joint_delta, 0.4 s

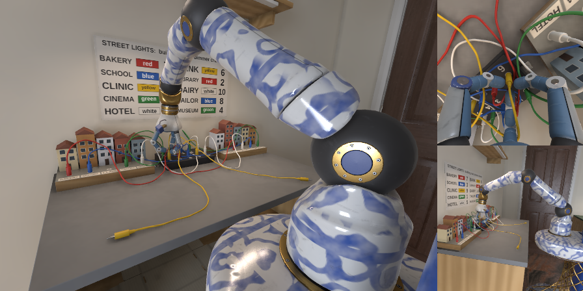R joints -20 49 -31 71 27 59 -31, 662 24 59, 13 -1 -99, 94 31 12, 18, tips 0 -18 132, 13 8 131, -14 8 132. Torso joints 493. Base. Camera -41 297 279, 79 -57 -25, -57 -82 4

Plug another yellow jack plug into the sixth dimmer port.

R500478494479487539510512t500496501i506503501m494503501 B500500500
